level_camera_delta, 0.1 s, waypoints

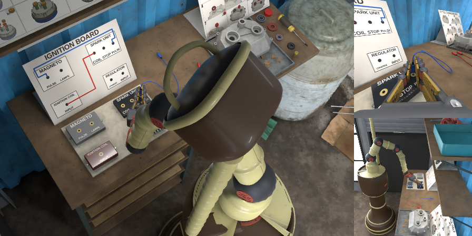R -30 1543 916, 2 22 98, 100 -2 -1, 11. Base. Camera 1619, 7 89 46, 100 -8 0

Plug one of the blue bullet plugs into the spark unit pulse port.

R501505499500500500496 B500500500
